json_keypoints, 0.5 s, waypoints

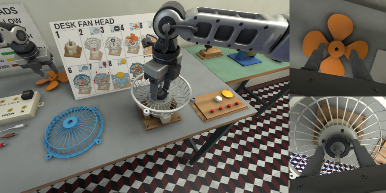R 421 -36 120, 0 0 -100, 76 -65 0, 58. L 589 477 56, 29 11 -95, 37 -93 1, 50. Base. Head 2 47. Camera 120 3 415, 68 3 -73, 4 -100 0
{"right": {"points": [420.3, -36.4, 240.1, 390.9, -11.2, 120.0, 450.3, -61.6, 120.2]}, "left": {"points": [554.5, 464.3, 169.8, 602.1, 444.6, 55.9, 576.5, 509.8, 55.4]}, "base": [0.0, 0.0, 0.000], "head": [0.042, 0.821]}

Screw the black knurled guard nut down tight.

{"right": {"points": [420.2, -36.1, 240.1, 414.3, -7.0, 120.1, 426.7, -65.6, 120.2]}, "left": {"points": [554.5, 464.2, 169.5, 602.1, 444.5, 55.6, 576.6, 509.7, 55.2]}, "base": [-0.1, 0.0, 0.000], "head": [0.039, 0.821]}
